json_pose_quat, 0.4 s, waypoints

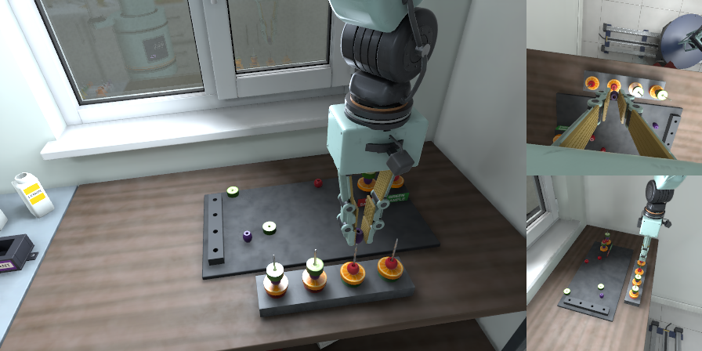R 678 -349 181, 0 0 -100, -53 85 0, 20. Base. Camera 218 -412 659, 69 38 -61, 43 -90 -7
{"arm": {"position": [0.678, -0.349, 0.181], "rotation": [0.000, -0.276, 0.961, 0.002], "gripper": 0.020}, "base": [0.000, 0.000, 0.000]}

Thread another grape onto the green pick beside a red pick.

{"arm": {"position": [0.678, -0.349, 0.174], "rotation": [0.001, -0.276, 0.961, 0.001], "gripper": 0.017}, "base": [0.000, 0.000, -0.001]}
